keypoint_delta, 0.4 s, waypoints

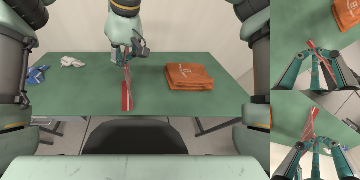R -44 189 276, -16 96 22, -99 -16 -2, 2, tips 0 -3 148, 11 6 147, -8 8 147. L -45 189 523, 22 96 17, 98 -22 -2, 1, tips 0 11 148, 2 -5 147, -7 -4 149. Base. Head 0 52. Camera 1363, 0 79 61, 100 0 0

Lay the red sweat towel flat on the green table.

R543544504564508489468501487t500535472i459477460m537475461 L552544505548492492443513492t500464473i462526456m541524456 B500499500 E499500
